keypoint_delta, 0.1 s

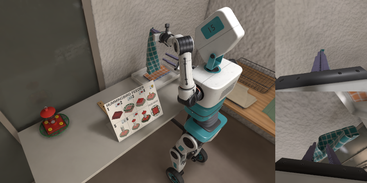R 240 840 1320, -87 -25 42, -49 46 -74, 45. L 117 599 1307, -37 14 92, 93 0 37, 3. Base. Camera 1120, 0 69 72, 100 0 0

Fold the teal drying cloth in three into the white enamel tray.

R483504489513481503505482510 L498500508480498493490498494
